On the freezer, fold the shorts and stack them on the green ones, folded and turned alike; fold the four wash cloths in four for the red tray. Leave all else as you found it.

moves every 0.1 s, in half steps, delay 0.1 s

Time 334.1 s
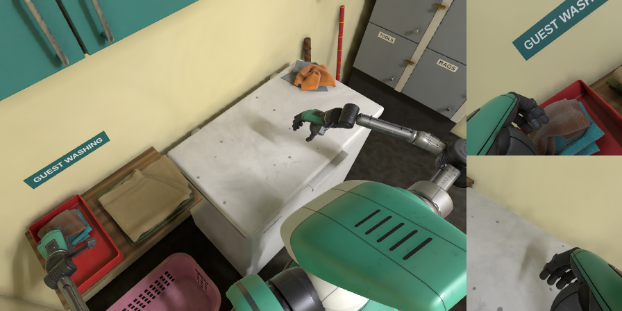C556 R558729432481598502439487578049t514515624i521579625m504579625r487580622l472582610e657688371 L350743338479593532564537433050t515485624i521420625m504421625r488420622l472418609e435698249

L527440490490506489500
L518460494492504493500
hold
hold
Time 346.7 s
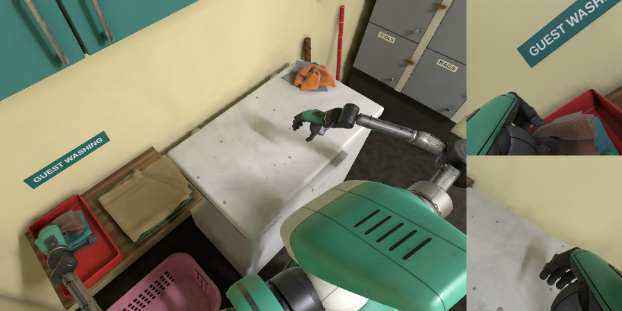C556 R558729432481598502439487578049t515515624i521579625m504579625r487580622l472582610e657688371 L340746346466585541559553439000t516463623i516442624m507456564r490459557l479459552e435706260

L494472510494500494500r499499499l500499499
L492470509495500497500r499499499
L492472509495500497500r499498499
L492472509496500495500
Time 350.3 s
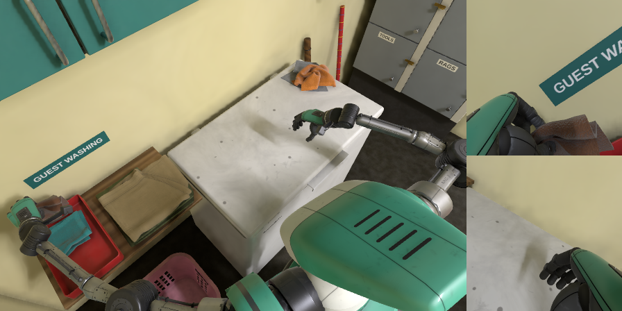C556 R558729432481598502439487578049t515515624i521579625m504579625r487580622l472582610e657688371 L331722356467587537563550440000t516463623i516442624m507455563r490457556l478458551e434696281

hold
hold
hold
hold
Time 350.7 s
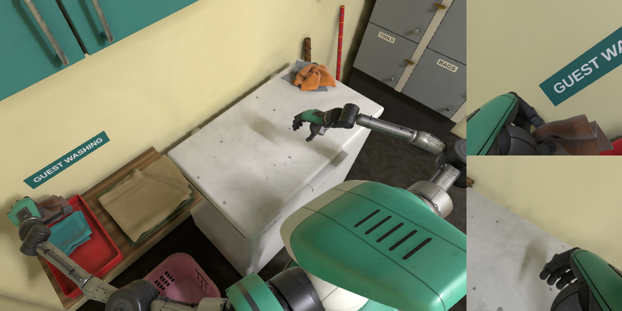C556 R558729432481598502439487578049t515515624i521579625m504579625r487580622l472582610e657688371 L331722356467587537563550440000t516463623i516442624m507455563r490457556l478458551e434696281

hold
L501500503
L507500516502498504500
L512502531506498506500
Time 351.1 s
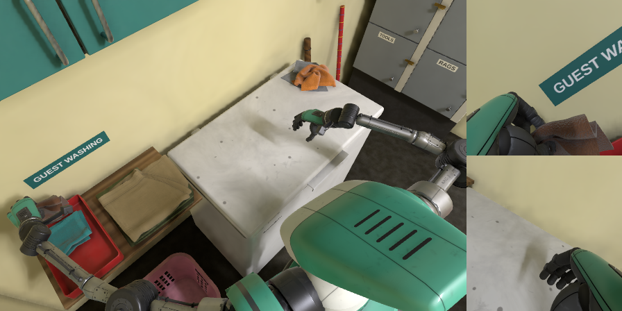C556 R558729432481598502439487578049t515515624i521579625m504579625r487580622l472582610e657688371 L331722357467587538563550440000t516463623i516442624m507455563r490457556l478458551e434697281

L511506532506498506500
L510506530504500505500i508539476
L509508520504500505500
L506510513
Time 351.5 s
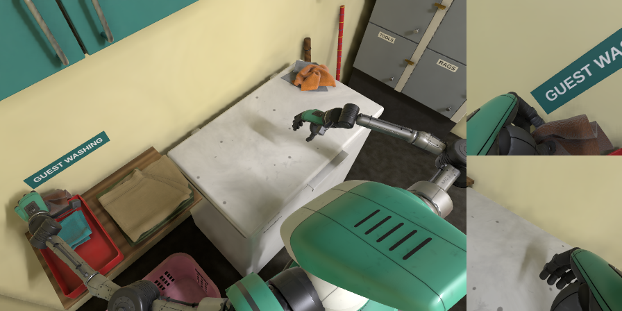C556 R558729432481598502439487578049t515515624i521579625m504579625r487580622l472582610e657688371 L333723363463584540561555443000t516463623i516442624m507455563r490457556l478458551e434699282

L502514504503498502500
L503518499503498502500
L502522497501500503500
L502524497e500506496
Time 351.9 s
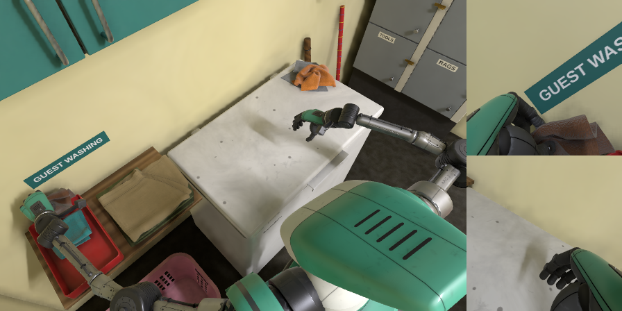C556 R558729432481598502439487578049t515515624i521579625m504579625r487580622l472582610e657688371 L334727364461582542561557445000t516463623i516442625m507455563r490457556l478458551e434701281

L501526494e501506494
L502524489e500508488
L505524484500502500500
L506526478500504500500
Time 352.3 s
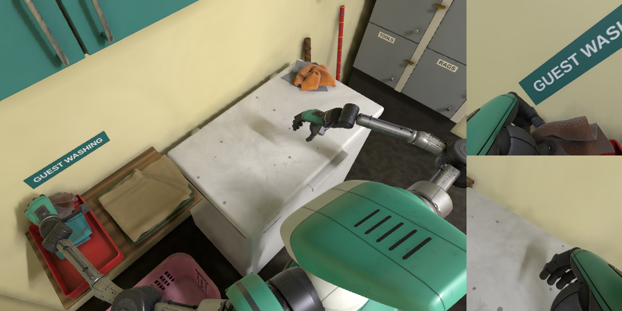C556 R558729432481598502439487578049t515515624i521579625m504579625r487580622l472582610e657688371 L334732363461582542560557444000t516463623i516442625m507455563r490457556l478458551e434703278

L508526475
L508526472499502497500
L508526475499504497500
L508526475
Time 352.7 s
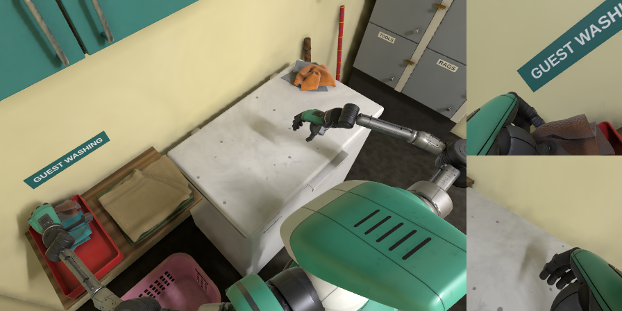C556 R558729432481598502439487578049t515515624i521579625m504579625r487580622l472582610e657688371 L336738357462583542559556443000t516463623i516442625m507455563r490457556l478458551e435706272

L509528473498502499500
L510526471498502499500
L512528472498502496500
L510528471498502496500
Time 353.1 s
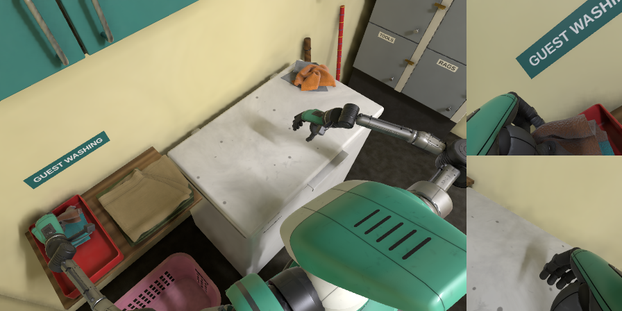C556 R558729432481598502439487578049t515515624i521579625m504579625r487580622l472582610e657688371 L338744352464583542559555441000t516463623i516442625m507455563r490457556l478458551e435708266

L512526472497502498500
L513524471497502498500
L514520473498502496500
L515516474498502496500
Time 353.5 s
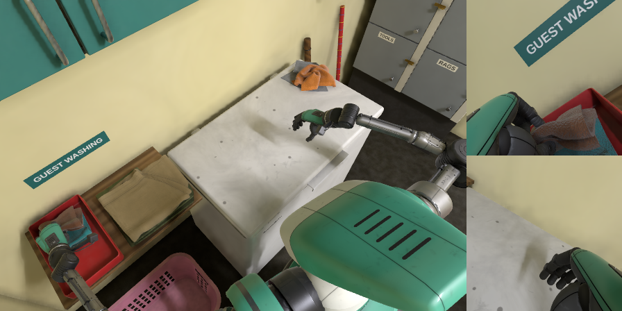C556 R558729432481598502439487578049t515515624i521579625m504579625r487580622l472582610e657688371 L340750346466585541559553439000t516463623i516442624m507455563r490457556l478458551e436709259

L516514477498500496500
L513512478495500497500
L508508486497500498500
hold
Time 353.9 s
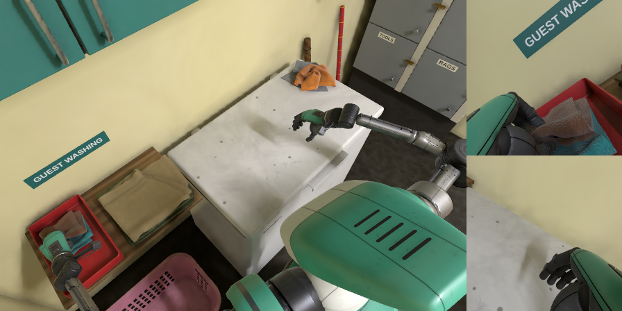C556 R558729432481598502439487578049t515515624i521579625m504579625r487580622l472582610e657688371 L343753341468586539560550438000t516463623i516442624m507455563r490457556l478458551e436707254

hold
hold
hold
L500504500497500498500
L501510503494500494500
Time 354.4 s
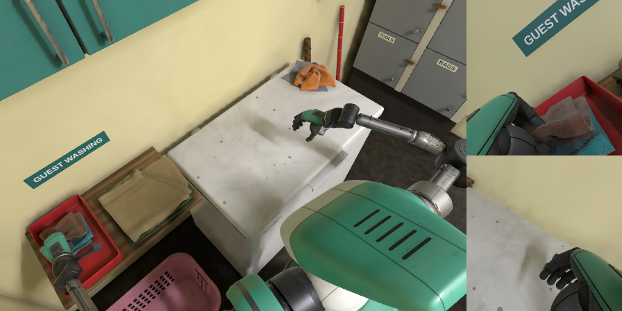C556 R558729432481598502439487578049t515515624i521579625m504579625r487580622l472582610e657688371 L343753341468587539560550438000t516463623i516442624m507455563r490457556l478458551e436707255

L500512504492502493500
L501510503492502493500
L502508504492500493500t505461478
L503508502492500493500
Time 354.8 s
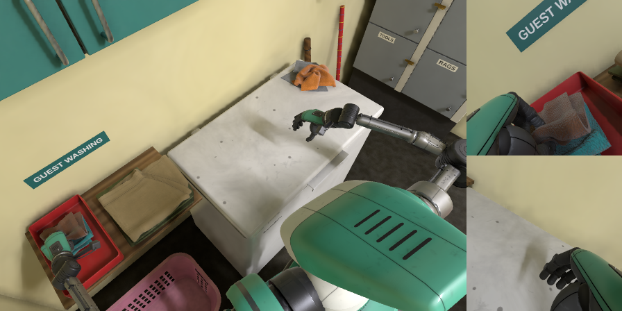C556 R558729432481598502439487578049t515515624i521579625m504579625r487580622l472582610e657688371 L344755341472589535562545435000t516463623i516442624m507455563r490457556l478458551e436707257

L505508499492500493500
L509508494492500493500
L515508486492502493500
L520508479492502493500
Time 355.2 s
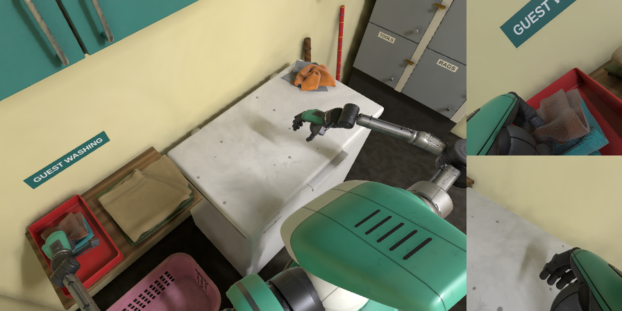C556 R559729432481598502439487578049t515515624i521579625m504579625r487580622l472582610e657688371 L345756340477592530564538433000t516463623i516442624m507455563r490457556l478458551e435705257

L520508475492500493500i508538477
L520508475493500496500
L519508476495500497500
L518508478496502495500
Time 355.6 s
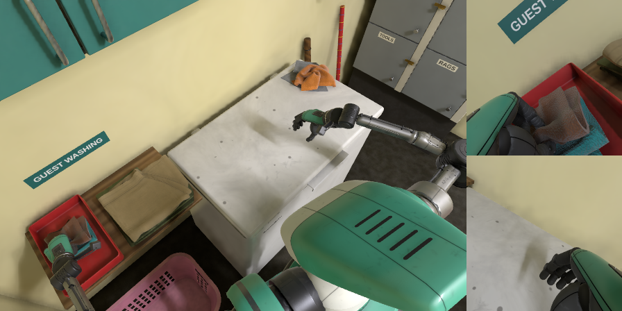C556 R559729432481598502439487578049t515515624i521579625m504579625r487580622l472582610e657688371 L349756336479594526565533432000t516463623i516443624m507455563r490457556l478458551e435702250

L517508480496502495500
L517508480496500495500
L517508480496500495500
L518508483
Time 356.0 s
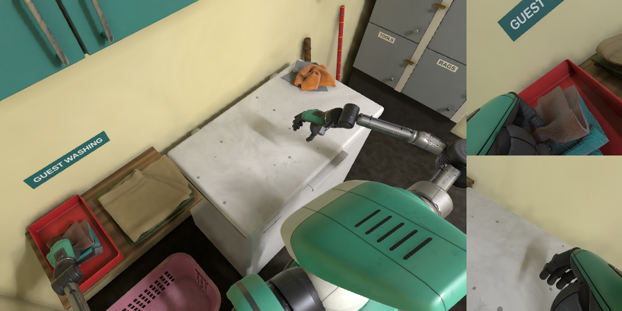C556 R559729432481598502439487578049t515515624i521579625m504579625r487580622l472582610e657688371 L353756332481595525566531431000t516463624i516443624m507455563r490457556l478458551e436699246

hold
hold
hold
hold
L509508489
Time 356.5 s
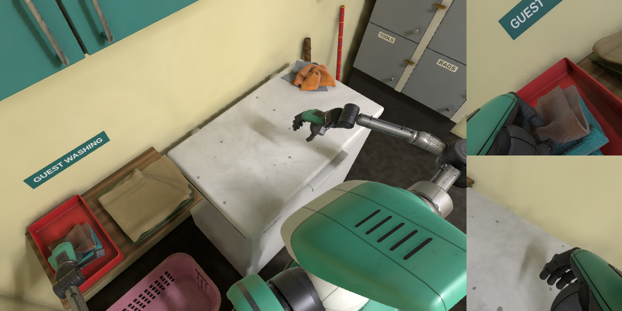C556 R559729432481598502439487578049t515515624i521579625m504579625r487580622l472582610e657688371 L354757330482595525566530431000t516463624i516443624m507455563r490457556l478458551e436697244

L516508482
L517506480
L515506483
L510506487
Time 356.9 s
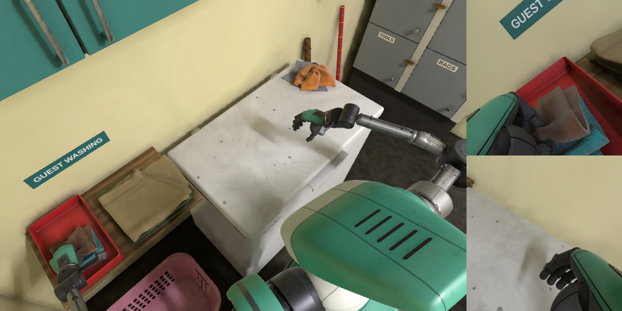C556 R559729432481598502439487578049t515515624i521579625m504579625r487580622l472582610e657688371 L357756327482595525566530431000t516463624i516443624m507455563r490457556l478458551e437694240

L508504491
L503498495
L500490500500500500500
L497480505501500503500
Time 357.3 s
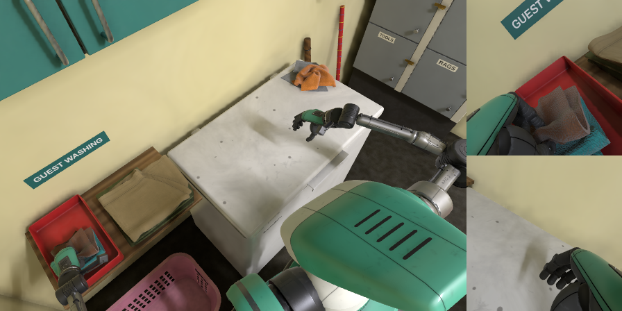C556 R559729432481598502439487578049t515515624i521579625m504579625r487580622l472582610e657688371 L358756326482595524566530431000t516463624i516443624m507455563r490457556l478458551e438692239

L494470506502500504500
L493464508505500503500
L492464509505500503500
L493466512502500504500
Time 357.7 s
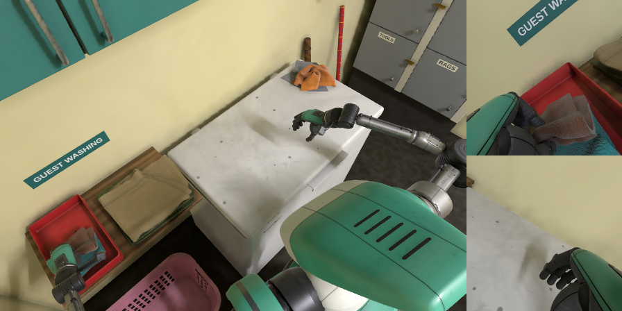C556 R558729432481598502439487578049t514515624i521579625m504579625r487580622l472582610e657688371 L357749327480594527565533432000t516463624i516443624m507455563r490457556l478458551e438691239

L489464514502500504500t505461478
L487464518503500502500
L483464520503500502500i508538478
L479464523504500505500t505462479
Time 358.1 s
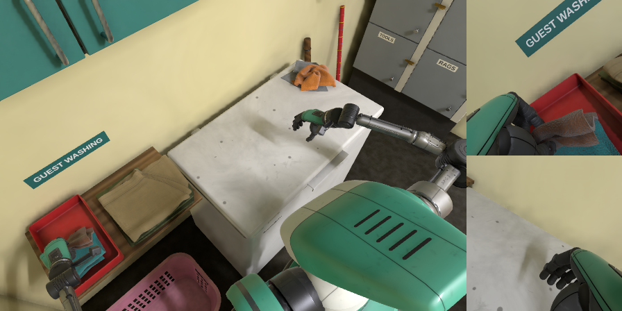C556 R558729432481598502439487578049t515515624i521579625m504579625r487580622l472582610e657688371 L354742331478593529565536433000t516463624i516443624m507455563r490457556l478458551e437692241

L479464523504500505500
L481464524t504462480i508537479e493506524
L480466525502500504500t504464481i507535480
L478466524504500505500t504465483i507533482
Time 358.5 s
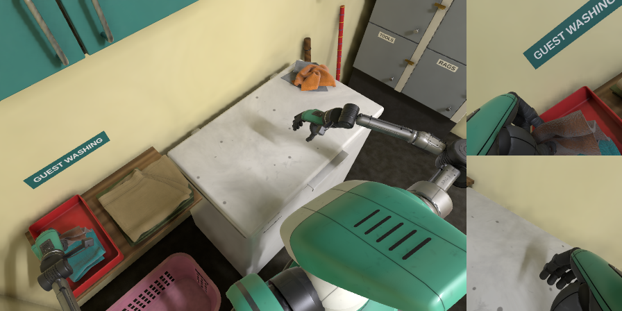C556 R558729432481598502439487578049t515515624i521579625m504579625r487580622l472582610e657688371 L350734336476592531564539434000t516464624i516443625m507455562r490457556l478458551e435694246

L479470523504500505500t503467485i506531484
L478468524506502506500t503469486i506529485
L480470525506502506500t502471488i505527487
L478470524507502504500t502474489i505524489
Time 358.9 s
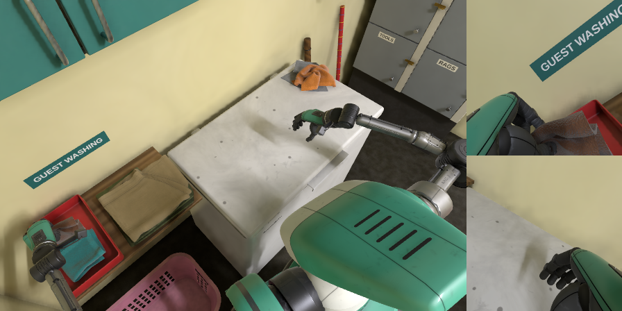C556 R558729432481598502439487578049t515515624i521579625m504579625r487580622l472582610e657688371 L345728341473590535561544434000t516464624i516443625m507455562r490457556l478458551e434697252

L477470526506502506500t501476491i504522491
L476472528506502506500t501478492i504521492
L477474526506502506500t501479492i504520492
L486484515t501481493i503519493
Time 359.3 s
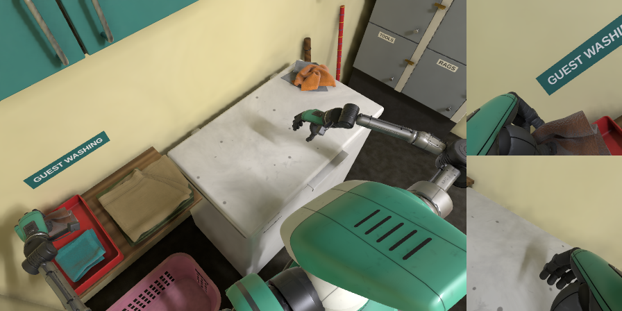C556 R558729432481598502439487578049t515515624i521579625m504579625r487580622l472582610e657688371 L340721347470587539559549436001t516465625i516443626m507455562r490457556l478458551e433698261

L495494504t500484494i501516494
Lt498485495i498514495
Lt501487496i502512496
Li502511496
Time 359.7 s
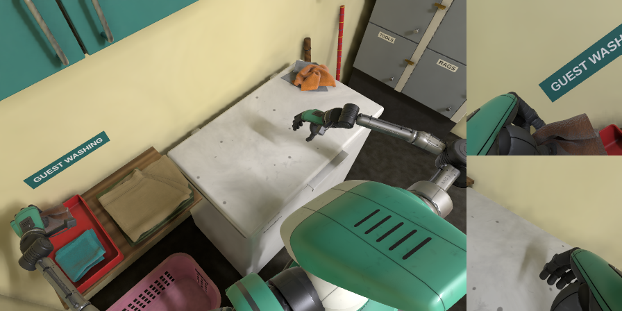C556 R558729432481598502439487578049t515515624i521579625m504579625r487580622l472582610e657688371 L339720348469587540558550436002t515466625i516443626m507455562r490457556l478458551e433698262

Lt501488497
Lt501489497i502510497
Lt501488496i502511496
hold
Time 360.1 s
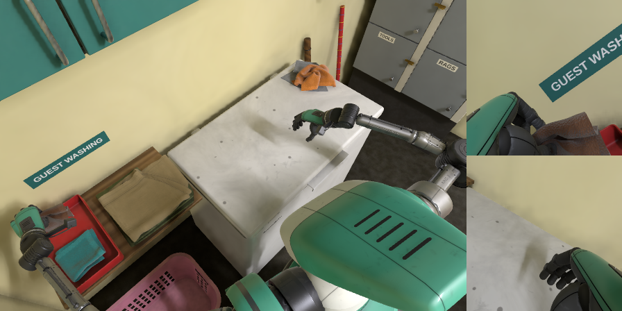C556 R558729432481598502439487578049t515515624i521579625m504579625r487580622l472582610e657688371 L339720348469587540558550436002t515466625i516442626m507455563r490457556l478458551e433698262

Lt500488497i501511497
Lt501486496i502513496
Lt501481493i503518493m500500501
Lt501483494i503516494
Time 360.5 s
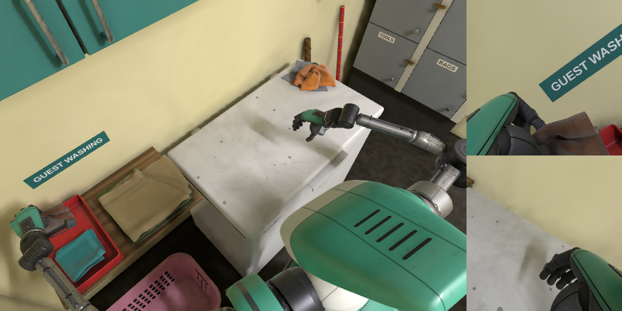C556 R558729432481598502439487578049t515515624i521579625m504579625r487580622l472582610e657688371 L339720348469587540558550436002t515466625i516443626m507455563r490457556l478458551e433698262

Lt500486496i501512496
Lt500488497i501510497
Lt500489497
Lt500490497i501509497r500500501l501500501
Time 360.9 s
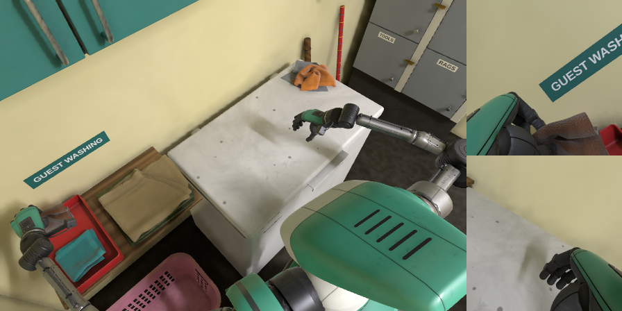C556 R558729432481598502439487578049t515515624i521579625m504579625r487580622l472582610e657688371 L339720348469587540558550436002t515466625i516442626m507455563r490457556l478458551e433698262

Lt500491498i501508498m500501502r500501502l501501502
Lt500492498i501507498m500501503r500501503l501501503
Lt500493498i501506498m500501504r500501503l500501503
Lm500500504r500501503l500501503
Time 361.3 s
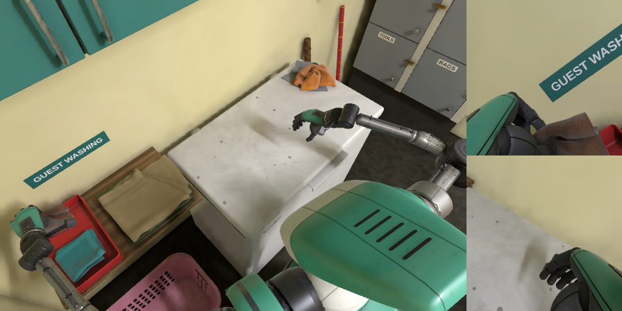C556 R558729432481598502439487578049t515515624i521579625m504579625r487580622l472582610e657688371 L339720348469587540558550436002t515466626i516442626m507456566r490458559l479459553e433698262

Lm500500504r500501503
Lt500494499i501506499r500501503l501501502
Lt500493498
Lt500492498i501508498
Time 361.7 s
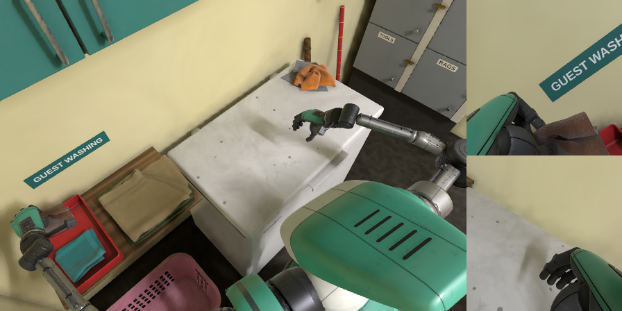C556 R558729432481598502439487578049t515515624i521579625m504579625r487580622l472582610e657688371 L339720348469587540558550436003t515467626i516441627m507456570r490459563l479461556e433698262

Li501507498
Lt500492498
Lt500493498i501506498
Li501505498m499500501l500500501
Lr500500501
Lm500500501
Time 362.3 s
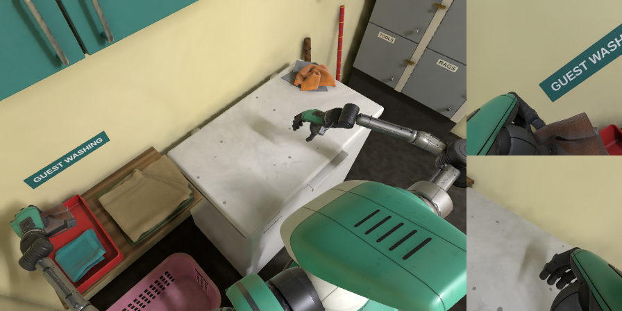C556 R558729432481598502439487578049t515515624i521579625m504579625r487580622l472582610e657688371 L339720348469587540558550436003t515466625i516441626m506456571r490459563l479461557e433698262

Lt500493498i501507498
L496500507502500501500t501489497i502511497m500500499r500500499l500499499
L487504525504500505500t501488497i502512497m500500497r500500497l501499498
L482508538508498507500l501499498
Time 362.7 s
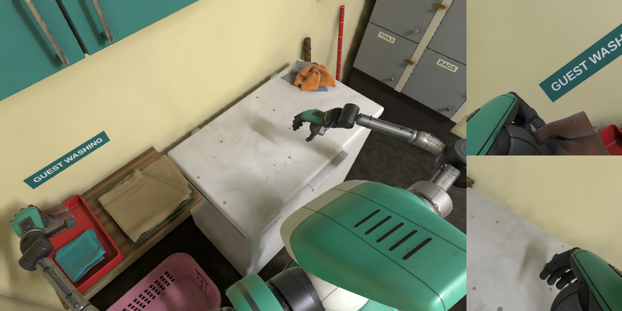C556 R558729432481598502439487578049t515515624i521579625m504579625r487580622l472582610e657688371 L338720349469586540558551436002t515466625i516442626m506456571r490459563l478460557e433699265

L479512539509498508500t500489497i501510497m500500497r500500497l501499498
L480516533508498507500t500491497i501508497m500500497r500499498l500500498
L486518524506498506500t500492498i501507498m500500499
L490522517504498505500t500493498m500500501r500500501l500501500
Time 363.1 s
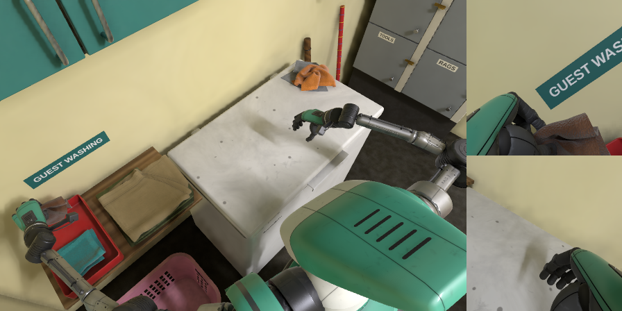C556 R558729432481598502439487578049t515515624i521579625m504579625r487580622l472582610e657688371 L334723357465582545556557440002t515465625i516441627m506456567r490459560l479460554e434702276

L492528509502498504500i501507498m500500502l500500502
L494532506502498504500t500494498m500500503r500500502
L496534502i501506498r500500502l500500502
L500534500502500501500t500494499m500501502r500500502
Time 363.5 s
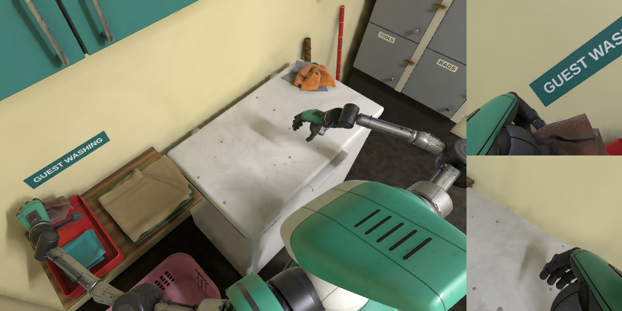C556 R558729432481598502439487578049t515515624i521579625m504579625r487580622l472582610e657688371 L332730359462580546555560442002t515466625i516441627m506456569r490459561l478460556e435704282

L503528495i501507498m500500502l501501502
L506522487500502500500t500490498i501511497m500500501l501500500
L510518480500504500500m500500498r500500498l500500498
L512518477500504500500t500492498i501509498m500500497
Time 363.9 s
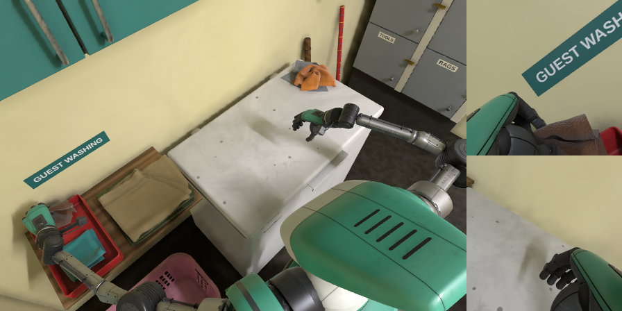C556 R558729432481598502439487578049t515515624i521579625m504579625r487580622l472582610e657688371 L333736358462580547554560441001t515465625i515441627m506456571r490459563l479460557e436707279

L512520477500504500500t500493498
L512520479t500494498i501508498m499500500l501500500
L510522483500502500500m500500501r500500501l501500501
L508524486499504497500i501507498m500500502r500500502
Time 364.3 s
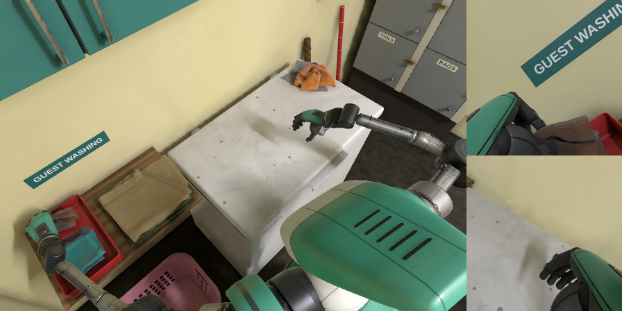C556 R558729432481598502439487578049t515515624i521579625m504579625r487580622l472582610e657688371 L335740353463580548553560440002t515466625i515441627m506456569r490459561l479460555e436711272

L507526488l500500502
L506528490497502498500m500500502r500500502
L506528490497502498500t500494499
L505524491l500500501
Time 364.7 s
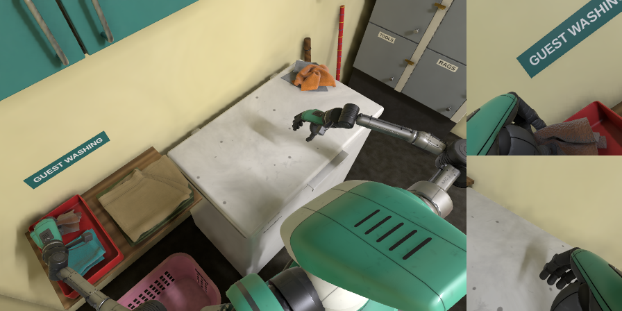C556 R558729432481598502439487578049t515515624i521579625m504579625r487580622l472582610e657688371 L337746351465581547552558438002t515466625i515441627m506456571r490459563l479460557e437713272

L502514497498500499500m500500501
Li501506498
hold
Lm500500501r500500501
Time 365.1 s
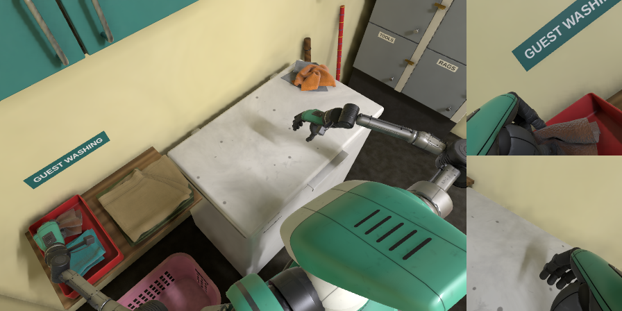C556 R558729432481598502439487578049t514515624i521579625m504579625r487580622l472582610e657688371 L337749350466582546553557437002t515466626i515441627m506456572r490459564l478460558e437714272

hold
L501500498
L503506495498500499500
L505510491496498495500
L505512491496498495500
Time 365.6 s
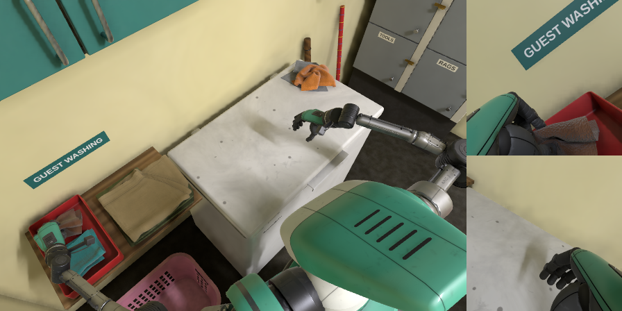C556 R558729432481598502439487578049t515515624i521579625m504579625r487580622l472582610e657688371 L338750349467583545554556437002t515466626i515441627m506456573r490459565l478460558e437714270

L505514491495500497500
L504514493495500497500e495492492
L503514495494498494500e497490493
L503514495494498494500e498494499
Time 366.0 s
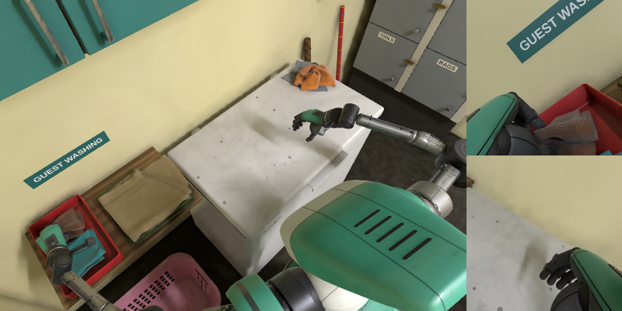C556 R558729432481598502439487578049t514515624i521579625m504579625r487580622l472582610e657688371 L339753348469586542556552435002t515466626i515441627m506456573r490459565l478460558e437713269

L503516495494498494500i501506499
L503516495492498493500
L502514497494498494500
L501508498i501506498
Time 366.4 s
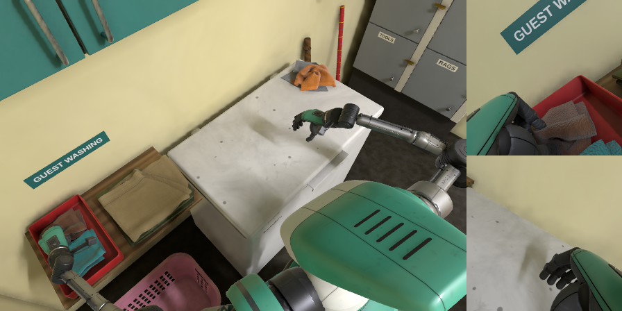C556 R558729432481598502439487578049t515515624i521579625m504579625r487580622l472582610e657688371 L339757347473589537559546434003t515466626i516441627m506456573r490459565l478460558e437712270

L500504500498500499500t500493498
hold
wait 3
L499498502i501506499
Lt500495499i500504499m500500501l500500501
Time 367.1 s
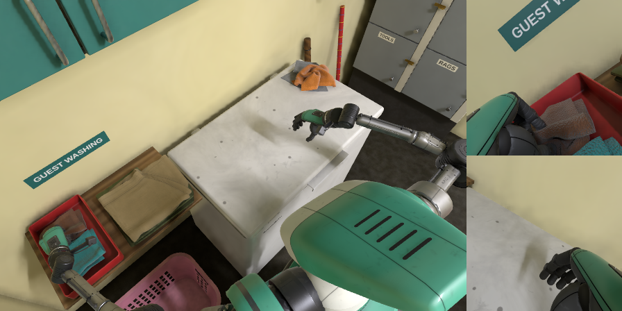C556 R558729432481598502439487578049t514515624i521579625m504579625r487580622l472582610e657688371 L339757347473589537560545434002t515466626i516441627m506456573r490459565l478460558e437712270

L498498503t500500499i500500499r500501501
L496496502t500497499i500502499m500500501
Lt500503499i500496499m500500501
L500498500t500499499i500500499
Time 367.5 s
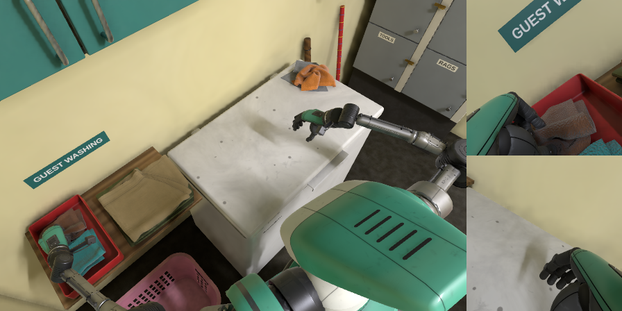C556 R558729432481598502439487578049t515515624i521579625m504579625r487580622l472582610e657688371 L339757347473589537560545434004t515467625i515440626m506456574r490460566l478460559e436712272

L500496500t500504498i499494498
Lt501501499i500498499
L500496500t500507499i499492499
L500496500t500505500i500495500
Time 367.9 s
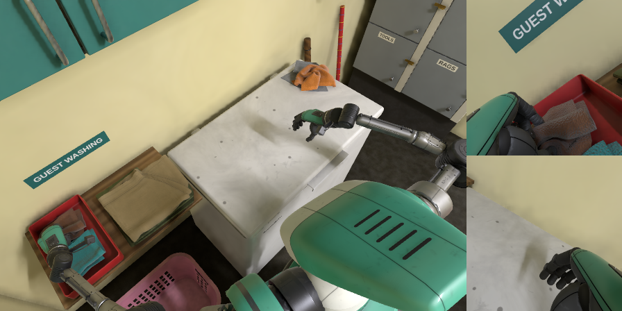C556 R558729432481598502439487578049t515515624i521579625m504579625r487580622l472582610e657688371 L339756347473589536560545434009t515470624i515436625m506456574r490460566l478460559e436711271

L501496498t500508501i500493501
L504496493t500504501
L509494489498500499500t500506500i500495500
L511494486497500498500t500502500i500498500
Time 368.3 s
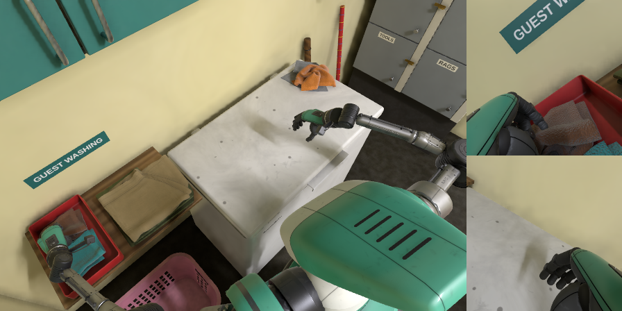C556 R558729432481598502439487578049t515515624i521579625m504579625r487580622l472582610e657688371 L339755346473589536560545434020t515478625i515429625m506456574r490460566l478460559e436711268

L514494485497500498500t500505500i500495500
L515494483498500496500t500503500i500498500
L514490485498502496500t500504500i500497500
L514486488496502495500t500502500
